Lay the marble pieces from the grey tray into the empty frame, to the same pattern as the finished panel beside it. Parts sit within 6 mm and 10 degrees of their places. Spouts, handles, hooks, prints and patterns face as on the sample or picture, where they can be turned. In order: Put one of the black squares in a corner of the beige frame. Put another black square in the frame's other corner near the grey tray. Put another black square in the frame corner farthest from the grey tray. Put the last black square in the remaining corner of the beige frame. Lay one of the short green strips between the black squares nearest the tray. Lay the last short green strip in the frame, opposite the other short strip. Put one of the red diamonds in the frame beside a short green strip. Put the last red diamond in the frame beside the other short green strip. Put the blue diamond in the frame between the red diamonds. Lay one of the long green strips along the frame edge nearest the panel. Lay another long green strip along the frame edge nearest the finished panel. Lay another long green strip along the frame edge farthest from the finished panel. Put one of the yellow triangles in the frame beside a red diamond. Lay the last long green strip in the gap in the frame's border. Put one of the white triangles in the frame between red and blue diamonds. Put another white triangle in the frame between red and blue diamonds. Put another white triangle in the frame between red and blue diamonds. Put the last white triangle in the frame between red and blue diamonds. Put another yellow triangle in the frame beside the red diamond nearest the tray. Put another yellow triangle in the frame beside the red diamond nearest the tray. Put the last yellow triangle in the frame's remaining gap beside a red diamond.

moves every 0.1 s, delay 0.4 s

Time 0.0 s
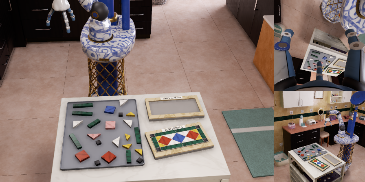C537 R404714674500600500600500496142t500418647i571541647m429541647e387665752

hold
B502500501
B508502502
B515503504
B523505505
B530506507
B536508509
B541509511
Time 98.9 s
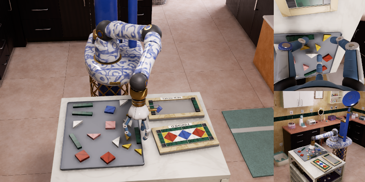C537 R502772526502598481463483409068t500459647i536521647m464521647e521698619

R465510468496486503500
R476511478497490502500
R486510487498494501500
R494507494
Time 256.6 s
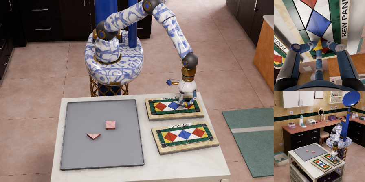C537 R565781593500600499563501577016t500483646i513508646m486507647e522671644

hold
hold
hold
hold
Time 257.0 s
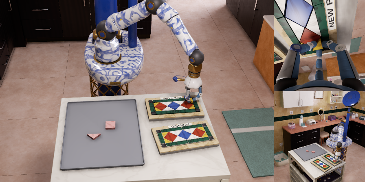C537 R574782602500600499562501578016t500483646i514508647m486508647e525673648

R500501500
R500502500
R500502500
hold
hold
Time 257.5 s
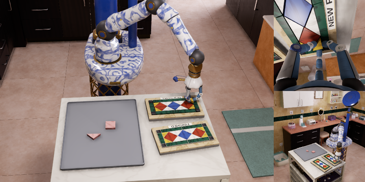C537 R574782602500600499562501579016t500483646i514508647m486508647e525673648

hold
Rt500502499i498498499m502498499
Rt500501500i499500500m501500500
Rt500499500i501501500m499501500
Rt500498500i502501500m498501500
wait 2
Ri502501500m498501500
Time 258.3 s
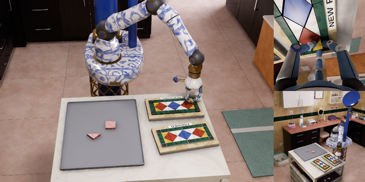C537 R574783602500600499562501579017t500483646i514508647m486508647e525673648

hold
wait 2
R499492500t500497501i502501500m498502500
R497481499t500491501i507504500m493504500
R491468495t500486500i512507500m488507500e488483505
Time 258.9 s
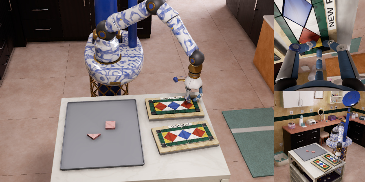C537 R574782602500600499562501579022t500481646i516509647m484509647e525673648

R484459490t500486500i512507500m488507500e482478505
R475454485e476475502
R468455481501499500500e473475500
R469464482
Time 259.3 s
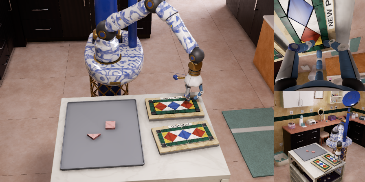C537 R573777602500600499562501579032t500476647i520512647m480512647e524671648

R476476486
R487488492
R495496497
hold
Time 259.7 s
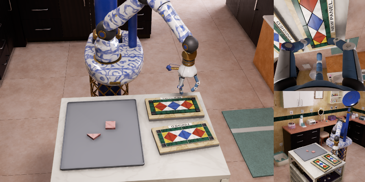C537 R562759595501600500561500579055t500464647i530517647m470518647e514661650

hold
hold
hold
hold
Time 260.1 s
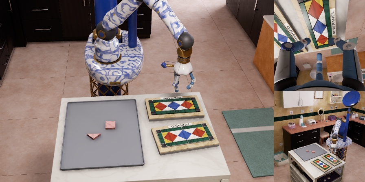C537 R557754593500600500561500579055t500464647i531518647m469518647e509657649

hold
hold
hold
hold
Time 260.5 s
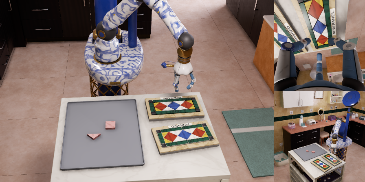C537 R557754593500600500561500579055t500464647i531518647m469518647e510657649

hold
hold
hold
hold
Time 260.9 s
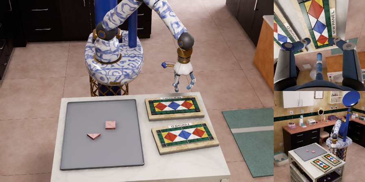C537 R557754593500600500561500579055t500464647i531518647m469518647e510657649

done
